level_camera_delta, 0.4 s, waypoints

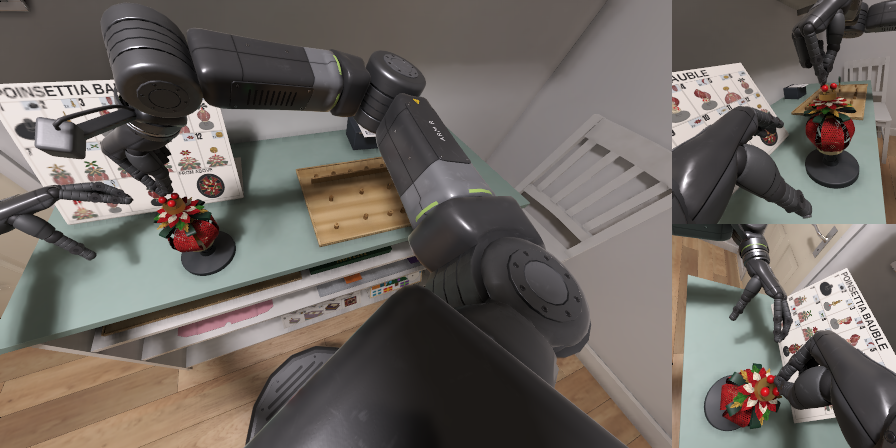R -276 294 275, 0 100 0, -95 0 31, 0, tips 10 44 123, 17 49 125, 7 45 63, -10 43 56, -22 42 51. L -409 374 249, 66 74 8, -40 44 -80, 96, tips 15 12 123, 21 -106 124, 4 -106 125, -13 -107 122, -28 -104 102. Base. Head -43 49. Camera 1304, 6 80 59, 100 -7 0

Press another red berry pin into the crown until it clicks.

R493510493500500500500t507517493i503482492m500500503r500500501l501499501 L500500499500500500500 B500500500
